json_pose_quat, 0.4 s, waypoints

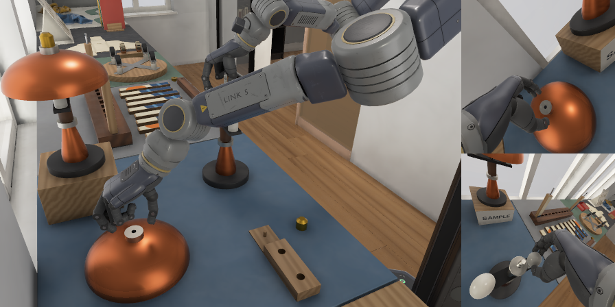R 580 -19 1007, 3 17 -98, 96 -29 -2, 25, tips 11 26 124, 25 66 125, 6 66 125, -10 43 56, -22 42 51. L 664 364 884, 0 0 -100, -92 -40 0, 56, tips 14 -11 124, 23 -82 126, 7 -82 125, -10 -41 66, -21 -39 60. Base. Camera 379 851 1348, 16 -85 -51, -98 -19 0
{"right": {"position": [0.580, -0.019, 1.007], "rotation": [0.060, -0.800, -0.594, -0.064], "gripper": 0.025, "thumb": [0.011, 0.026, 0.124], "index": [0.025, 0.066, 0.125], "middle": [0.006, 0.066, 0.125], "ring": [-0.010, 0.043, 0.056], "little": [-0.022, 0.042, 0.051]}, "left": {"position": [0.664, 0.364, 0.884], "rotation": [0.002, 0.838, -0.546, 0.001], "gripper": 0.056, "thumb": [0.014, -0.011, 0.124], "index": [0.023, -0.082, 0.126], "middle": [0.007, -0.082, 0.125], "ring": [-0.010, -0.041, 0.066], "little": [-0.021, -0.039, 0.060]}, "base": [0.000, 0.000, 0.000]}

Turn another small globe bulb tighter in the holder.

{"right": {"position": [0.580, -0.017, 1.007], "rotation": [0.062, -0.803, -0.590, -0.059], "gripper": 0.027, "thumb": [0.010, 0.024, 0.124], "index": [0.025, 0.067, 0.126], "middle": [0.006, 0.068, 0.125], "little": [-0.021, 0.042, 0.051]}, "left": {"position": [0.664, 0.363, 0.875], "gripper": 0.049, "thumb": [0.015, -0.017, 0.124], "index": [0.023, -0.079, 0.126], "middle": [0.007, -0.079, 0.125], "little": [-0.022, -0.039, 0.059]}}
